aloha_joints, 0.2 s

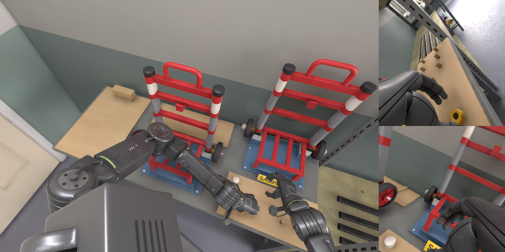R joints 37 64 -54 121 51 -38 43, 486 -160 168, 9 39 -92, 92 32 23, 39, tips 13 14 104, 20 65 105, 5 65 105, -8 34 56, -18 33 50. L joints 63 10 -99 100 32 -56 43, 397 -138 55, 8 5 -100, -49 87 0, 36, tips 13 -15 104, 20 -64 105, 5 -63 105, -9 -34 56, -18 -33 51. Torso joints 690. Base. Camera 128 -75 890, 45 34 -83, 61 -79 0
[1.092, 0.167, -1.725, 1.749, 0.552, -0.985, 0.751, 0.44, 0.013, -0.015, 0.104, 0.020, -0.064, 0.105, 0.005, -0.063, 0.105, -0.009, -0.034, 0.056, -0.018, -0.033, 0.051, 0.654, 1.122, -0.938, 2.120, 0.893, -0.656, 0.746, 0.48, 0.013, 0.014, 0.104, 0.020, 0.065, 0.105, 0.005, 0.065, 0.105, -0.008, 0.034, 0.056, -0.018, 0.033, 0.050, 0.690, 0.000, 0.000, 0.000]

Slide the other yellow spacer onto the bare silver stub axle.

[1.058, 0.165, -1.741, 1.703, 0.519, -0.945, 0.744, 0.44, 0.013, -0.015, 0.104, 0.020, -0.064, 0.105, 0.005, -0.063, 0.105, -0.009, -0.034, 0.056, -0.018, -0.033, 0.051, 0.654, 1.122, -0.938, 2.120, 0.893, -0.656, 0.746, 0.48, 0.013, 0.014, 0.104, 0.020, 0.066, 0.105, 0.005, 0.066, 0.106, -0.008, 0.034, 0.056, -0.017, 0.033, 0.050, 0.690, 0.000, 0.000, 0.000]
